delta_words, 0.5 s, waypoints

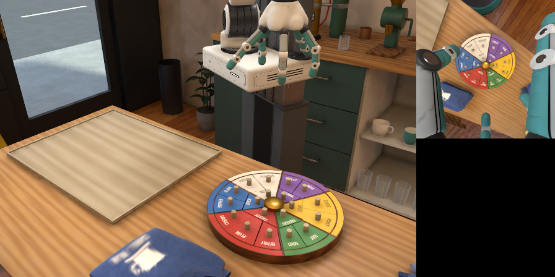R 160 280 865, 0 100 0, 47 0 -88, 130, tips 0 -73 147, 109 -35 133, 43 59 147, -43 59 146, -113 -37 129. Base. Camera 637, -1 47 88, 100 3 0

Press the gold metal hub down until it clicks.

done
